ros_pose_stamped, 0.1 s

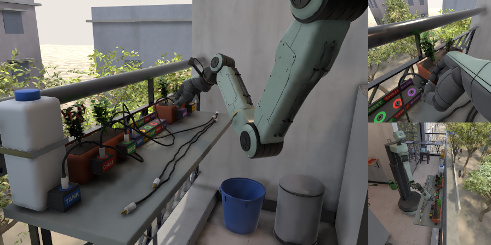R 695 -179 99, 36 49 -79, 81 -59 0, 0, tips 24 42 128, 24 69 130, 8 54 75, -13 52 67. Base. Camera -155 613 371, 68 -68 -28, -70 -71 0
pose: {position: {x: 0.6950, y: -0.1794, z: 0.0988}, orientation: {x: -0.844, y: -0.430, z: -0.287, w: 0.144}}
gripper: {position: 0.0001}
thumb: {thumb_x: 0.0241, thumb_y: 0.0422, thumb_z: 0.1285}
index: {index_x: 0.0245, index_y: 0.0686, index_z: 0.1301}
middle: {middle_x: 0.0082, middle_y: 0.0540, middle_z: 0.0751}
ring: {ring_x: -0.0134, ring_y: 0.0519, ring_z: 0.0669}
base: {forward: 0.0000, left: 0.0000, turn_left: 0.000}

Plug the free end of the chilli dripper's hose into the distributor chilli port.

pose: {position: {x: 0.6957, y: -0.1548, z: 0.0973}, orientation: {x: -0.848, y: -0.375, z: -0.343, w: 0.151}}
gripper: {position: 0.0005}
thumb: {thumb_x: 0.0247, thumb_y: 0.0488, thumb_z: 0.1253}
index: {index_x: 0.0257, index_y: 0.0617, index_z: 0.1262}
middle: {middle_x: 0.0082, middle_y: 0.0540, middle_z: 0.0748}
ring: {ring_x: -0.0134, ring_y: 0.0519, ring_z: 0.0668}
